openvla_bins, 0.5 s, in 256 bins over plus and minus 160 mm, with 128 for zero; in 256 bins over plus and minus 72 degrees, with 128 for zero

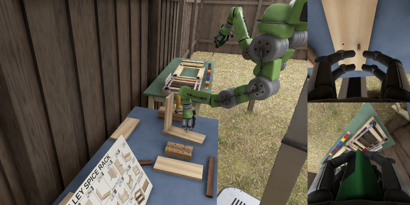R 510 -464 1621, -22 60 77, -88 22 -42, 18, tips 19 -16 145, 18 18 145, -18 18 145, -18 -18 145. L 238 172 1363, 17 92 34, 43 -38 82, 15, tips 18 16 131, 18 -15 131, -18 -15 130, -18 15 130. Base. Camera 790, 3 -90 -43

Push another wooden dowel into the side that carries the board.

128 128 128 128 128 128 6 128 128 128 128 128 128 128 128 128 128 128 128 128 131 129 128 128 128 0 128 124 128 128 134 128 128 134 128 128 123 128 128 128 128
